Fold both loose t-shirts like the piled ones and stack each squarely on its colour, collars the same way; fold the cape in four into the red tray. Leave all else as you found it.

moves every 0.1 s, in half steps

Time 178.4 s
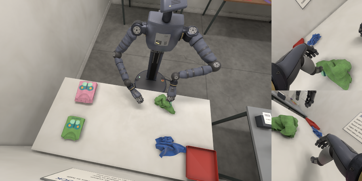C566 R515798358530588464557453433046t515516624i521577625m504578625r487578622l473581609e455747461 L578770355498600492517509598046t514484625i521422626m504422625r487422621l473420609e661704397

hold
hold
L525520477503508500500
L547538453504516498500t501500500i500501500m500501500r500501500l500501500
L558546445504518498500
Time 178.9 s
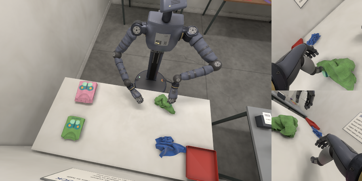C566 R515798358531588464557453433046t515516624i521577625m504578625r487578622l473581609e455747460 L583774351499600493522507597046t515484625i521422626m504422625r487422621l473420609e664703399

L554546449503518500500t500499500
L547546453503518500500t500499500e509496505
L543546458504518498500e503494500
L534544461504518498500e496496496
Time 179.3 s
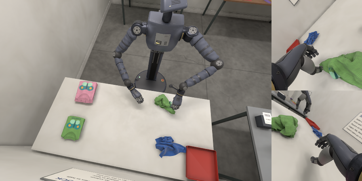C566 R515798358530588464557453433046t515516624i521577625m504578625r487578622l473581609e454747461 L593785340499600497536503593045t515483625i521423626m504423625r487423621l473420609e666702400

R500500500 L529546467504518498500t500499500i500501500m500501500l500501500e488500492
L522546474504518498500e483498486
L516546480504518498500
L509546484
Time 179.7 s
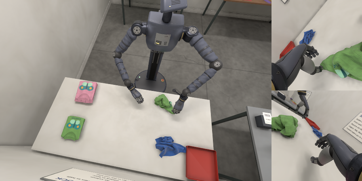C566 R515798358530588464557453432046t515516624i521577625m504578625r487578622l473581609e454747460 L598795334500600501548500588043t515483625i521424626m504424625r487423621l472421609e663702397

L505548489501504499500
L504550493
L503548491501500499500
L504544493503498497500
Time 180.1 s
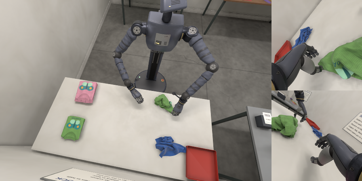C566 R515798358530588464557453433046t515516624i521577625m504578625r487578622l473581609e454747460 L599805332501600502550498587043t515483625i521424626m504424625r487423621l472421609e657707396

L501538496
L501532499501500499500
L501530501
L500526500
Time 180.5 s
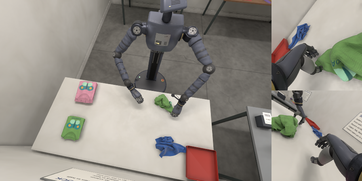C566 R515798358530588464557453433046t515516624i521577625m504578625r487578622l473581609e454747460 L599813332502600503549496587043t515483625i521424626m504424625r487423621l472421609e653711395

L500522500
L500518500
L499514499
hold
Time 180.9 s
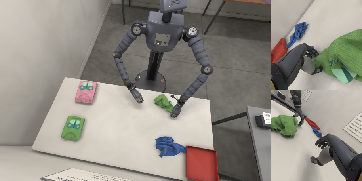C566 R515798358530588464557453433046t515516624i521577625m504578625r487578622l473581609e454747460 L599817332502600503549496587043t515483625i521424626m504424625r487423621l472421609e651714395

L501502501
hold
hold
Lt500499500i500501500r500504500l500503500
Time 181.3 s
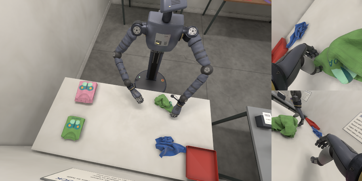C566 R515798358530588464557453433046t515516624i521577625m504578625r487578622l473581609e454747460 L599817332502600503549496587043t515482625i521424626m504424625r487423621l472421609e651714395

Lt500494499i500504499m500502499r500507500l500507500
L501502501t500497500i500504500m500504500r500503500l500502500
Lt500496500i500502500m500501500r500504500l500504500
L501502501t501492499i500504500m500502500r500503500l500503500
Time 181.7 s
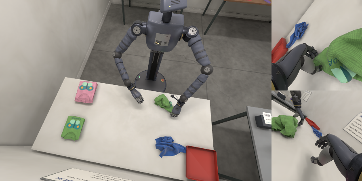C566 R515798358531588464557453433046t515516624i521577625m504578625r487578622l473581609e454747460 L600817332502600503549496587037t515479624i521427625m504426625r487428621l472426609e651714395

Lt501485497i500507498m500504499r500505500l500505500
hold
Li500506499m500504499r500503500l500503500
Lm500503500r500503500l500503500
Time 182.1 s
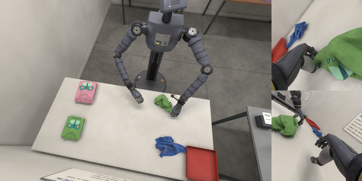C566 R515798358531588464557453433046t515516624i521577625m504578625r487578622l473581609e454747460 L600817332502600503549496587018t516466622i521435624m504431624r487433621l472431609e651715395

Lt500497500i500503500m500503500l500503500
L501500501t500496500i500503500m500503500r500503500l500503500
Li500503500m500503500
Lt500495499i499504500m500503500r500503500l500503500
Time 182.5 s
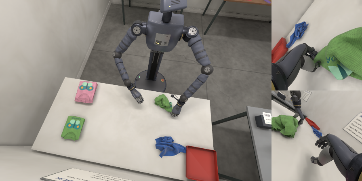C566 R515798358530588464557453433046t515516624i521577625m504578625r487578622l473581609e454747460 L600817332502600503549496587012t516463622i521438624m504434624r487436621l472434609e651715395

L501500501t500497499m500503500r500503500l500503500
Lt500495499i500504499m500503500r500503500l500503500
Lr500503500l500503500
L500502503m500503499
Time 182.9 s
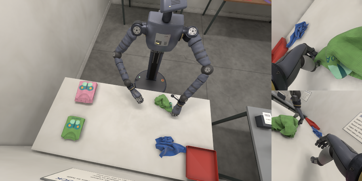C566 R515798358530588464557453433046t515516624i521577625m504578625r487578622l473581609e454747460 L600817332502600503549496587007t516461622i521440624m504437624r487440621l472438609e652715395

Lt500496499i500504500r500502500l500502500
Lt500495499m500503500r500502500
L500500500i499504499l500501500
Lt500495498i499505498m501503500r500502500l500502500
Lt500494498i500506498r500502500l500502500
L501500501m500503499
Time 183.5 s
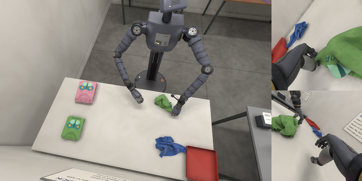C566 R515798358530588464557453433046t515516624i521577625m504578625r487578622l473581609e454747460 L600817333502600503549496587004t516460622i521441624m504440624r487443621l472441609e652715395

hold
L501502501l500501500
Lt501493498r500501500
hold
L500500503
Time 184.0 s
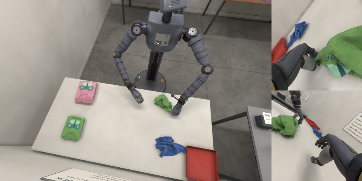C566 R515798358531588464557453433046t515516624i521577625m504578625r487578622l473581609e454747460 L600817333502600503549496587003t516460622i521441624m504440624r487444622l472442609e652715396

hold
hold
hold
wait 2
L501488501
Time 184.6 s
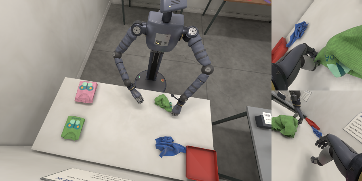C566 R515798358531588464557453433046t515516624i521577625m504578625r487578622l473581609e454747460 L600817333502600503549496587003t516460622i521441625m504440624r487444622l472442609e653715396

L500476503e510480498
L499470501l500501500
L497472503
L499472501
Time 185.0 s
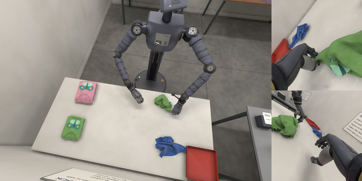C566 R515798358531588464557453433046t515516624i521577625m504578625r487578622l473581609e455747461 L600811334502600503549496587003t516460622i521441624m504441624r487444622l472443609e655711396

L499470501
L499470501
L499472501m500502500
L500484503r500501500
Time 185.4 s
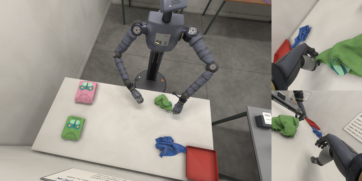C566 R515798358531588464557453433046t515516624i521577625m504578625r487578622l473581609e455747461 L600805334502600503549496587003t516460622i521441624m504441624r487444622l472443609e658707396

L499494501
Lt500493498i499506499
hold
Li499507498m501502499
Lt501491497m501503499r500502500l501501500
Li500507498
R497496500 L499492501
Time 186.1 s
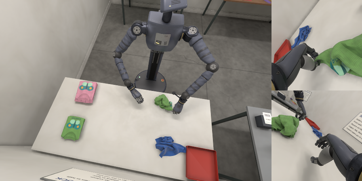C566 R515798358530588464557453433046t515516624i521577625m504578625r487578622l473581609e455747461 L600805334502600503549496587002t516460623i521442625m504442624r487446622l473444609e658707396

R492486500499500499500 L496468502497500503500l500501500
R484474499 L493448502496500504500
R483470501497500497500 L493440504496500502500
R483470501 L489438506496500502500e521470506
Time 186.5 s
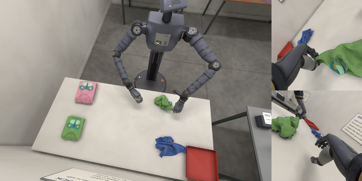C566 R512793358531587463556451433046t515516624i521577625m504578625r487578622l473581609e452745462 L599796335500600501549499587002t516460623i521442625m505443624r487447622l473445609e663703398

R483472501499500499500 L489438506494500503500e520468505
R483468498496500499500 L489440503496500504500e520470508
R483468498 L489440503497500503500
R486470500497498497500 L489438503496500502500
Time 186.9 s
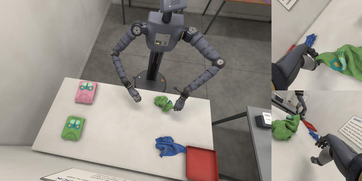C566 R509787358532586461556450434046t515516624i521577625m504578625r487578622l473581609e449743463 L596782335498600497549504587002t516460623i521442625m505443624r487447622l473445609e667697399

R484470499 L489440506496500502500
R486468500497500497500 L487440505496500504500
R487466499 L487440505496500504500
R486468500499500499500 L487440505494500503500
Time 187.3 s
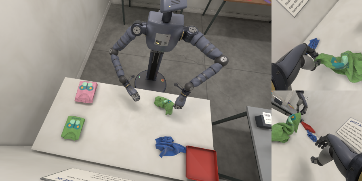C566 R506780358534585460555448435046t515516624i521577625m504578625r487578622l473581609e446740464 L593769336496600494549508587002t516460623i521442625m505443624r487447622l473445609e670692401

R487468499497500497500 L486438503494500503500e507474504
R486468500496500496500 L486440503494500503500e507470504
R486468500496500496500 L486440503494500503500
R486466500496500496500 L486440503494500503500
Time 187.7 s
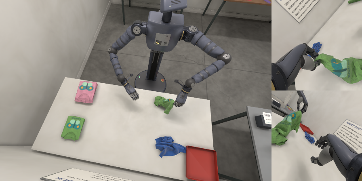C566 R503773357536583458554444437046t515516624i521577625m504578625r487578622l473581609e444738465 L590756337494599489549513586002t516460623i521442625m505443624r487447622l473445609e672687403

R489468500496500496500 L486438503494500503500
R489468500496500496500 L484438502493500504500
R489466500 L483440503493500504500
R486466500497500497500 L483440503494500503500
